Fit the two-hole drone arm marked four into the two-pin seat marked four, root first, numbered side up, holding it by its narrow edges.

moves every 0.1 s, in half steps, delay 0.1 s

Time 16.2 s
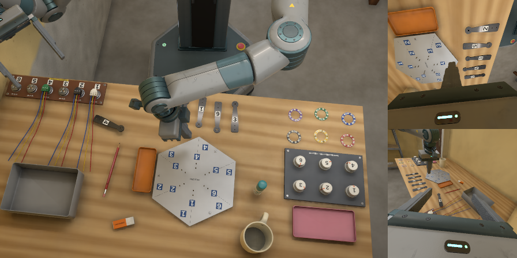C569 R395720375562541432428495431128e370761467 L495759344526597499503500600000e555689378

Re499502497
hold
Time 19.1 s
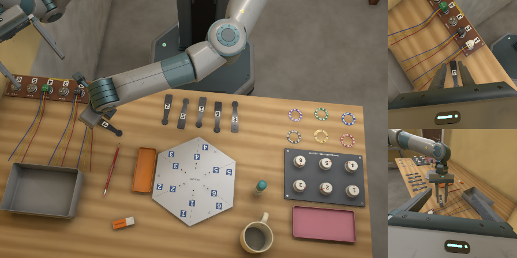C569 R395720375562541432428495431128e370761467 L421768363467593517553503585038e520705390

L502530505
L503530503
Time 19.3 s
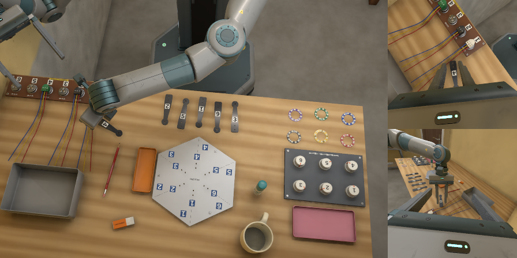C569 R395720375562541432428496431128e370761467 L421772363467593517553503585038e519707390

L503524503
L503516503
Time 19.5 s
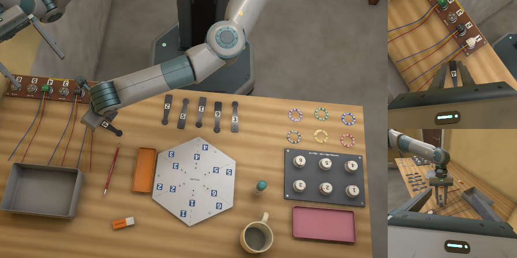C569 R395720375562541432428496431128e370761467 L421774363467593517553503585038e519708391

L501506503
hold
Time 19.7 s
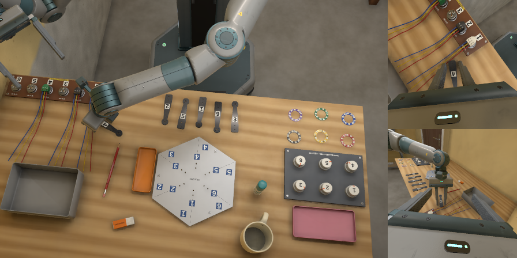C569 R395720375562541432428496431128e370761467 L421775363467593517553503585038e519709391

hold
L503498503500500500462
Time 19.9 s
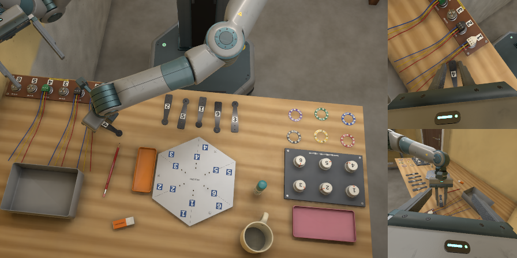C569 R395720375562541432428495431128e370761467 L421775363467593517553503585038e519709391

hold
hold
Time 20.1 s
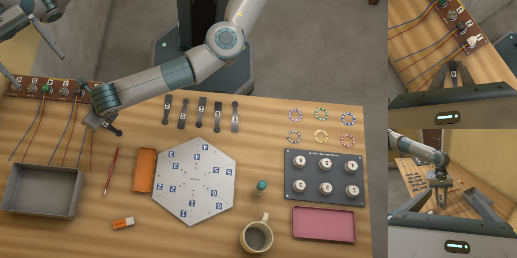C569 R395720375562541432428495431128e370761467 L421775363467593517553503585025e519709391

hold
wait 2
L504488501500498500500
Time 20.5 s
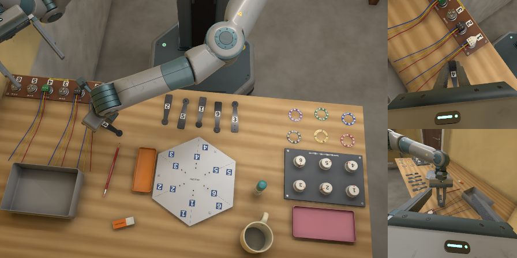C569 R395720375562541432428495431128e370761467 L421776363467593517553503585023e519709391

L504478500499494502500
L510466497499486502500
